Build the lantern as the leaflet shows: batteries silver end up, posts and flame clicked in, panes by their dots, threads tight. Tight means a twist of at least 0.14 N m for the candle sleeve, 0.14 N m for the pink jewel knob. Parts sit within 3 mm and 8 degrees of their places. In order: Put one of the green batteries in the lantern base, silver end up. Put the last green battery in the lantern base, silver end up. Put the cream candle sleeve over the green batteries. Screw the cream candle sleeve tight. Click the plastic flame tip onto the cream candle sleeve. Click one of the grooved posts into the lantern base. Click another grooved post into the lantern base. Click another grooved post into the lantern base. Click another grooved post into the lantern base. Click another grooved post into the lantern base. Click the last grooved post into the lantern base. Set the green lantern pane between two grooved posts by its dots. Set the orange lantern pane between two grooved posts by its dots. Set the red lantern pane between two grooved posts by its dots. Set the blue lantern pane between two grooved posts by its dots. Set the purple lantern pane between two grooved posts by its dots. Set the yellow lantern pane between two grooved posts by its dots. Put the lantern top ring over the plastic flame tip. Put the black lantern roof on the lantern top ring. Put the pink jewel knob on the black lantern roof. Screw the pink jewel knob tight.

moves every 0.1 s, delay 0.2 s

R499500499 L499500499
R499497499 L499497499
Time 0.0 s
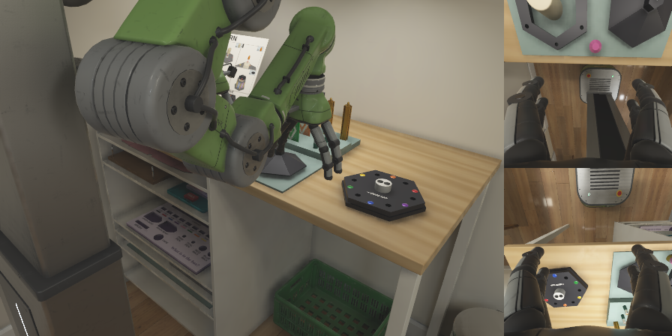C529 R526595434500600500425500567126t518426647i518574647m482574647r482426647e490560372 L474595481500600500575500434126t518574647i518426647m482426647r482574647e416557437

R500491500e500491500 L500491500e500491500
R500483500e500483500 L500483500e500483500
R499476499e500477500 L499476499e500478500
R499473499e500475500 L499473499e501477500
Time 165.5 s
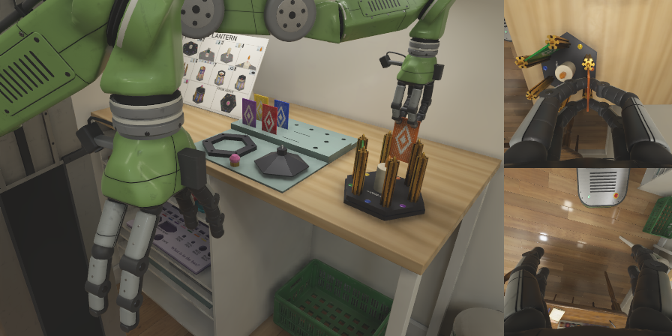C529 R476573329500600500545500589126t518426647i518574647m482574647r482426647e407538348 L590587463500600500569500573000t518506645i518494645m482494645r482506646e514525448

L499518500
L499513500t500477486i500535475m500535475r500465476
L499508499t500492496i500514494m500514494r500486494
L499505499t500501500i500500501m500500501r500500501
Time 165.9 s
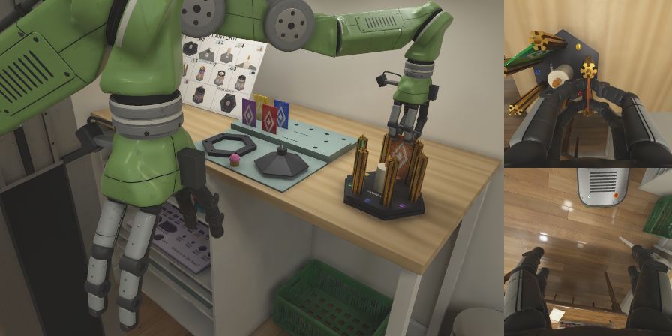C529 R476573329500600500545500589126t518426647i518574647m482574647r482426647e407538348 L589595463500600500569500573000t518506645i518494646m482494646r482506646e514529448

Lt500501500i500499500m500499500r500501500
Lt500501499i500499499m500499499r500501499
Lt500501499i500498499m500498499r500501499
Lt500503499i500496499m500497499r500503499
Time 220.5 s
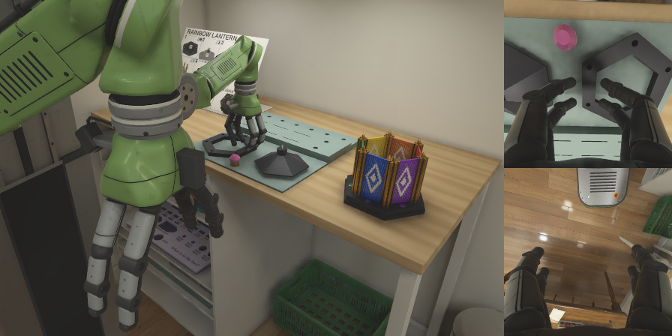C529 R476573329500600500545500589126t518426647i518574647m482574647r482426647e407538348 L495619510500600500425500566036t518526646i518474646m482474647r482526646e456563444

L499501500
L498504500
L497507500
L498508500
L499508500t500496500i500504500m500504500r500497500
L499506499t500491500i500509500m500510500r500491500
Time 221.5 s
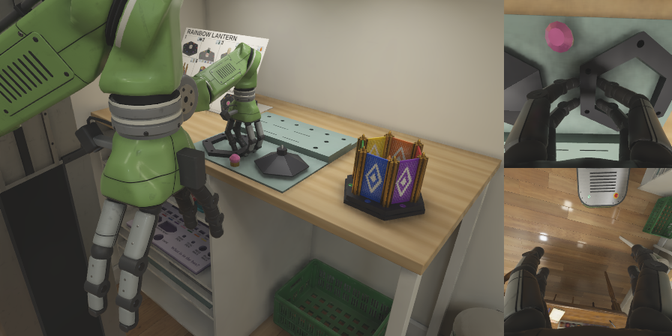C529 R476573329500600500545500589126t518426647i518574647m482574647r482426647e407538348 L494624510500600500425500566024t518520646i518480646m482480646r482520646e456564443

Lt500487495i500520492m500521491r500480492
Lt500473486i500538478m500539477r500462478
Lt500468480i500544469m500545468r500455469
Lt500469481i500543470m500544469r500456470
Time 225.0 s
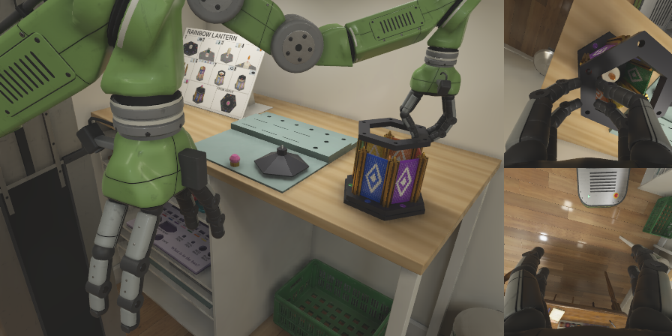C529 R476573329500600500545500589126t518426647i518574647m482574647r482426647e407538348 L594586448499600500403499523017t518517645i518484645m482484645r482517645e518537442

hold
hold
hold
hold
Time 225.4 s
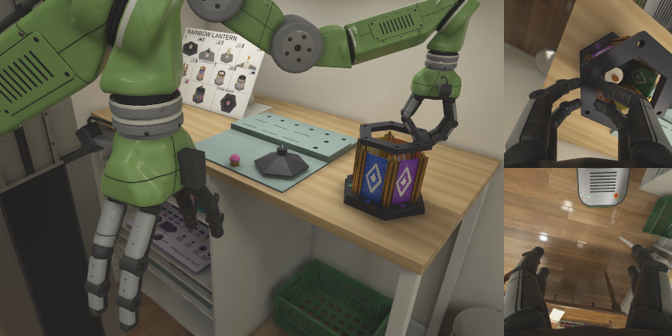C529 R476573329500600500545500589126t518426647i518574647m482574647r482426647e407538348 L594587448500600500403500523017t518517645i518484645m482484645r482517645e518537442

L497498499
hold
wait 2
L499500500500500501500
L499502500
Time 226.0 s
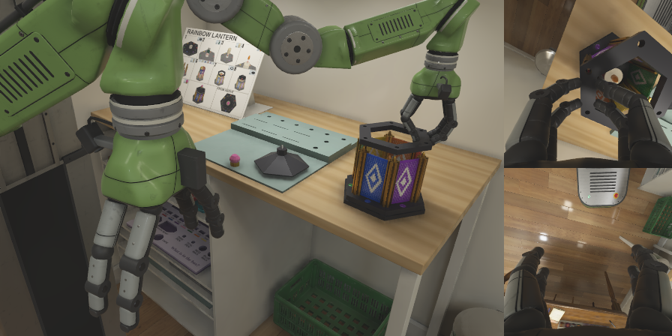C529 R476573329500600500545500589126t518426647i518574647m482574647r482426647e407538348 L594587448501600500403501523017t518517645i518484645m482484645r482517645e517537442

L498503500500501501500
L498503499
L498501499
L498500499
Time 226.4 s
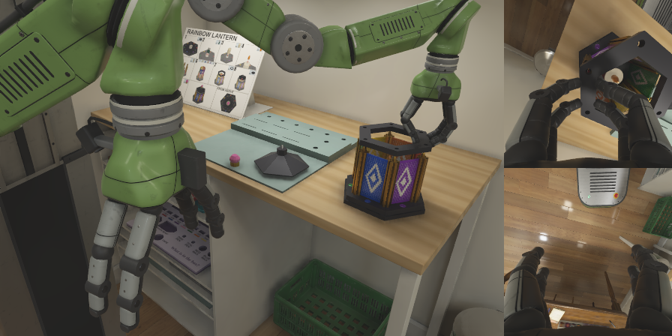C529 R476573329500600500545500589126t518426647i518574647m482574647r482426647e407538348 L594588448499600500403499524017t518517645i518484645m482484645r482517645e518537442

L498502500
L499504500
hold
Lm500543471r500457470
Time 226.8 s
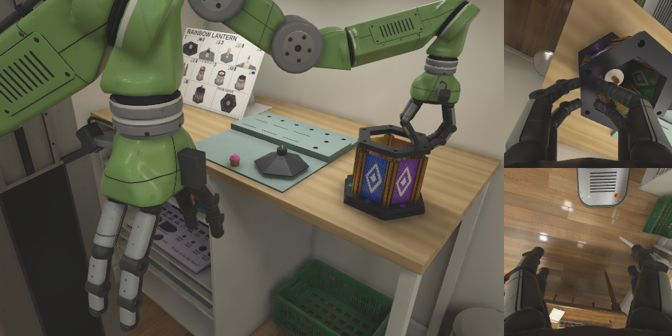C529 R476573329500600500545500589126t518426647i518574647m482574647r482426647e407538348 L594590448499600500403499524017t518517645i518484645m482484645r482517645e518537442

hold
hold
L498500499
L498502499t500476488i500534481m500535481r500465480
L498503500t500492497i500513495m500513495r500487495
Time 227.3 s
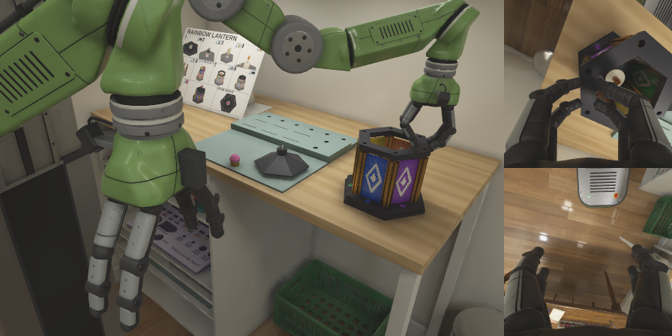C529 R476573329500600500545500589126t518426647i518574647m482574647r482426647e407538348 L594591448499600500403499524017t518517645i518484645m482484645r482517645e518537442

L498502500t500501500i500500501m500500501r500500501
Lt500501500i500499500m500499500r500501500
Lt500501500i500499500m500499500r500501500
Lt500501499i500498499m500498499r500501499
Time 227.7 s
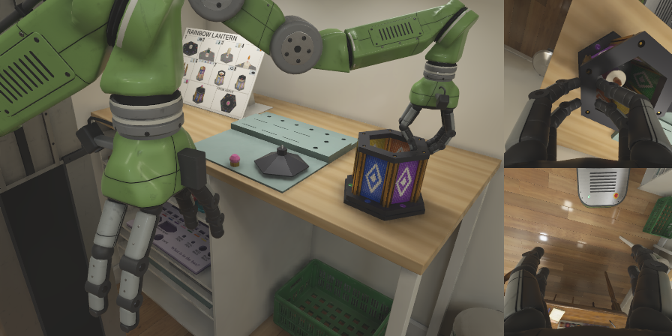C529 R476573329500600500545500589126t518426647i518574647m482574647r482426647e407538348 L594592448499600500403499524022t518519645i518482646m482482646r482519646e518537442

Lt500502499i500498499m500498499r500502499
Li500498500
L498490500500500499500t500501500i500498500m500498500
L498478500500501499500t500502501i500497501m500497501r500502501
L494467507500503499500i500497501m500496501r500503501
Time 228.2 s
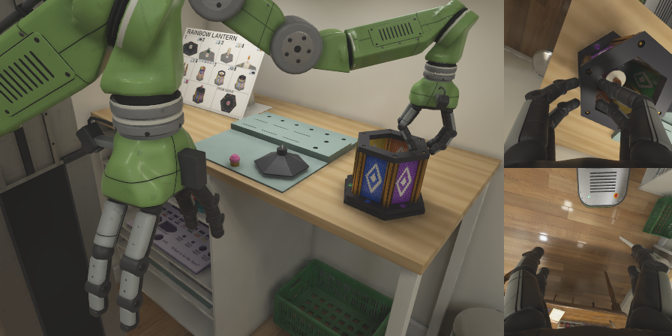C529 R477573329500600500545500589126t518426647i518574647m482574647r482426647e407538348 L594589448500600500403500524027t518521645i518479645m482479645r482521645e517537442

L488460517500507500500t500503501i500497501m500497501r500503501
L480470529500509501500t500502501m500498501r500502501
L473489541500508501500
L465504544500507501500
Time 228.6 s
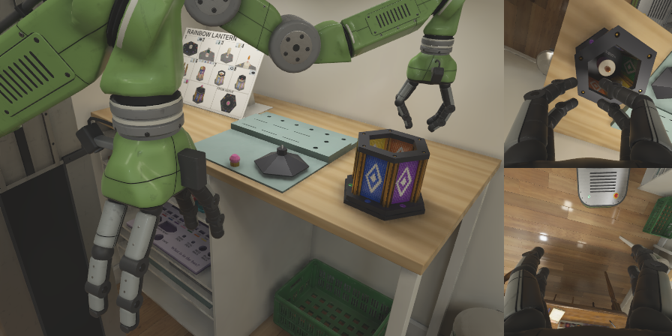C529 R476573329500600500545500589126t518426647i518574647m482574647r482426647e407538348 L588577457501600500406501534033t518524646i518476646m482476646r482524646e516537445

L459511541500506501500
L455514535500507501500i500499500
L450514530500508501500
L448514526501508501500
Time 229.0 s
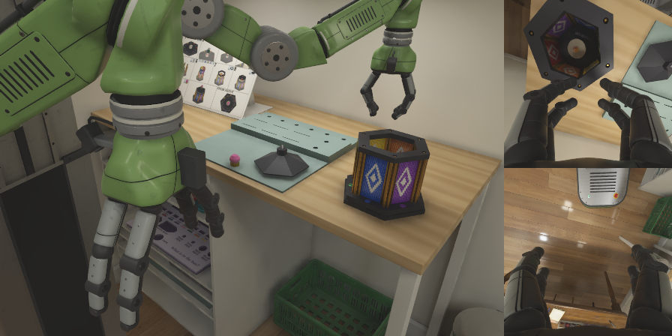C529 R476573329500600500545500589126t518426647i518574647m482574647r482426647e407538348 L573581472501600500409501542033t518525646i518476646m482475647r482525646e503545452

L447514523501508501500
L446515522500508501500
L446516521500508501500
L447519521500509502500
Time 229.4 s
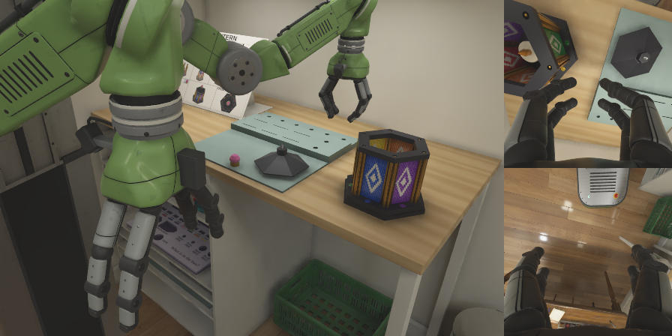C529 R476573329500600500545500589126t518426647i518574647m482574647r482426647e407538348 L550586482502600500415501552034t518525646i518475646m482475647r482525646e485553452

L450522519500509502500
L457524516501508501500
L465526512501506501500
L477525508500504501500
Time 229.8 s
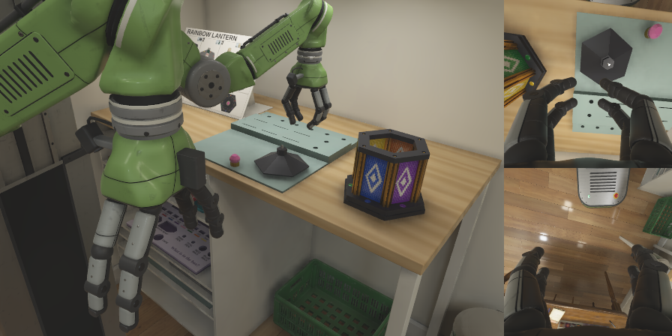C529 R476573329500600500545500589126t518426647i518574647m482574647r482426647e407538348 L527597490501600500423501563034t518525646i518475646m482475647r482525646e469559448

L487522504500503500500
L494515502
hold
hold
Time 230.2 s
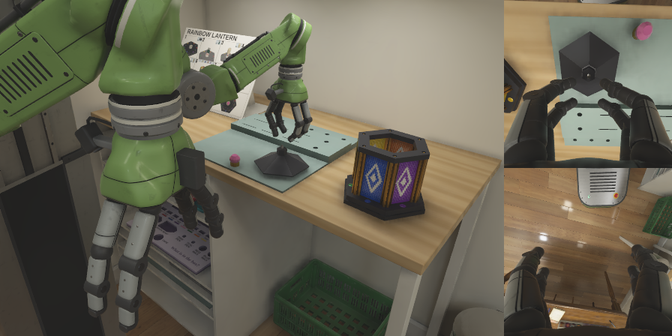C529 R476573329500600500545500589126t518426647i518574647m482574647r482426647e407538348 L523605492501600500425501566034t518525646i518475646m482475647r482525646e464563446

hold
L499504499
L499510499
L499513500
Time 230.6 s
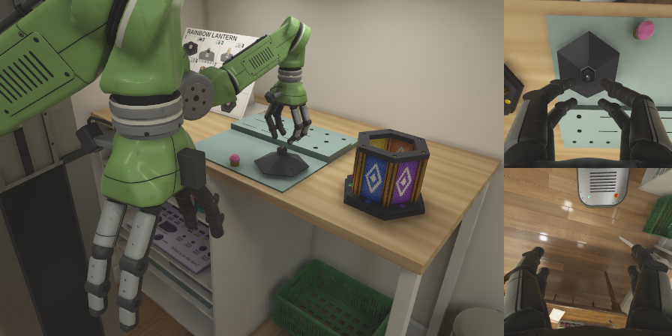C529 R476573329500600500545500589126t518426647i518574647m482574647r482426647e407538348 L523607491500600500425500566034t518525646i518475646m482475647r482525646e464563446

L499512500
L499510500
L498508500t500498500i500502500m500503500r500498500
L499505500t500492500i500508500m500509500r500492500
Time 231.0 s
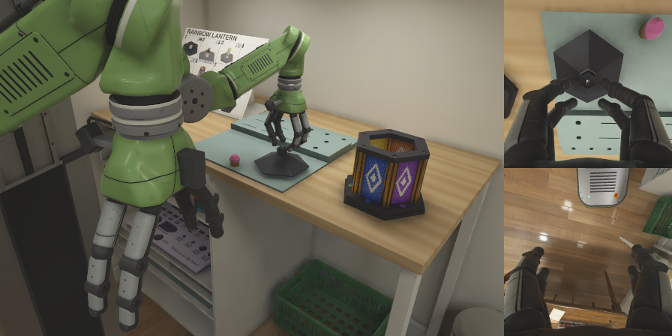C529 R476573329500600500545500589126t518426647i518574647m482574647r482426647e407538348 L523612492500600500425500566034t518525646i518475646m482475647r482525646e463564445

L499504499t500489500i500511500m500512500r500488500
Lt500489500i500511500m500511500r500489500
Lt500501500i500499500m500506500r500495500
Lt500493497i500510496m500508496r500492497
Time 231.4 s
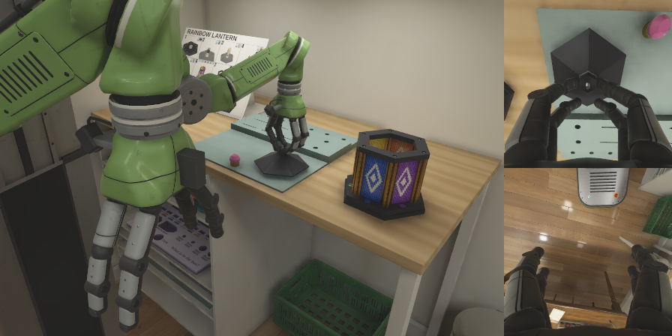C529 R476573329500600500545500589126t518426647i518574647m482574647r482426647e407538348 L523613492500600500425500566020t518517647i518481647m482486647r482515647e463565445

Lt500479490i500530485m500525486r500475486
L499500500t500467482i500544472m500538472r500461473
Lt500464478i500548467m500537471r500463471
Lm500536472
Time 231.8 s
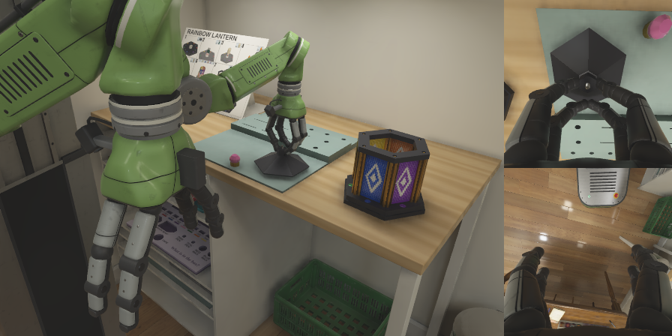C529 R476573329500600500545500589126t518426647i518574647m482574647r482426647e407538348 L523613492500600500425500566017t518515646i518482646m482496642r482505643e463565445

Li500548467
Lt500466479m500535473
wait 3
L499487500500499500500
L500473499500498501500
L504459498500496500500
L511450497500494500500
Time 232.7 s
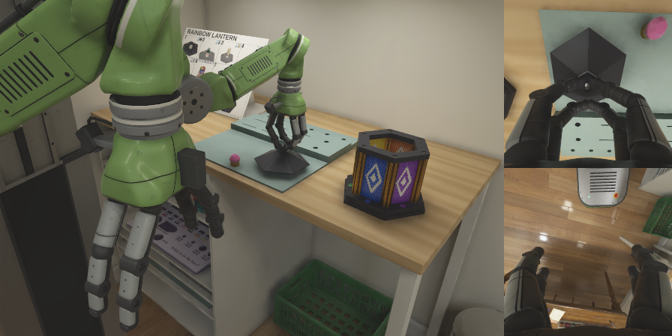C529 R476573329500600500545500589126t518426647i518574647m482574647r482426647e407538348 L523608491500600500424500565017t518515646i518482646m482496642r482505643e464564445

L521448495500492500500
L530452491500491500500
L536458485500491500500
L539462478500491500500
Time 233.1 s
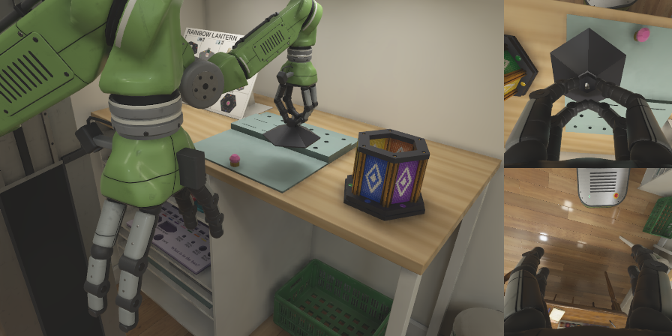C529 R476573329500600500545500589126t518426647i518574647m482574647r482426647e407538348 L531588490500600501417500556017t518515646i518482646m482496642r482505643e472553450

L540468472499491500500
L540474467499492500500
L541480465500492499500
L542484463500491499500
